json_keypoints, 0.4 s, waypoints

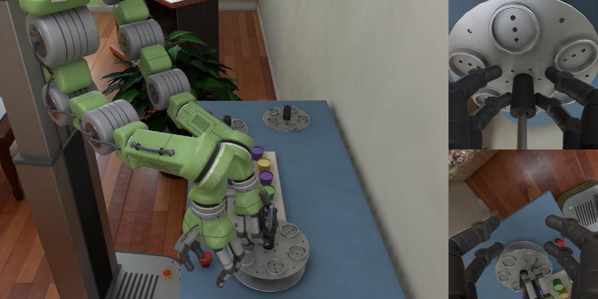R 424 -483 233, 0 0 -100, -90 43 0, 53, tips 18 -35 147, 18 34 147, -18 34 147, -18 -34 147. L 523 -249 89, 32 -13 -94, 39 92 0, 49, tips 18 33 147, 18 -33 147, -18 -19 145, -18 19 145. Base. Camera 518 -1054 919, -9 81 -58, 99 12 0
{"right": {"points": [424.2, -483.1, 353.4, 457.3, -498.9, 233.5, 391.7, -467.9, 233.3], "thumb": [18.4, -34.6, 146.8], "index": [18.4, 33.9, 146.7], "middle": [-18.4, 33.9, 146.7], "ring": [-18.4, -33.9, 146.7]}, "left": {"points": [484.6, -233.7, 201.4, 536.0, -217.4, 88.8, 509.1, -281.2, 88.5], "thumb": [18.4, 32.6, 146.7], "index": [18.4, -32.7, 146.7], "middle": [-18.4, -18.7, 145.3], "ring": [-18.4, 19.1, 145.3]}, "base": [0.0, 0.0, 0.000]}

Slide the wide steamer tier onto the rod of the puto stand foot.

{"right": {"points": [423.9, -483.0, 353.6, 457.2, -498.8, 233.7, 391.2, -467.6, 233.5], "thumb": [18.4, -34.6, 146.9], "index": [18.4, 34.3, 146.7], "middle": [-18.4, 34.3, 146.7], "ring": [-18.4, -34.2, 146.7]}, "left": {"points": [483.8, -232.7, 162.4, 535.6, -216.7, 49.8, 508.5, -280.8, 49.7], "thumb": [18.4, 32.8, 146.8], "index": [18.4, -33.0, 146.8], "middle": [-18.4, 5.0, 134.4], "ring": [-18.4, -4.6, 134.5]}}
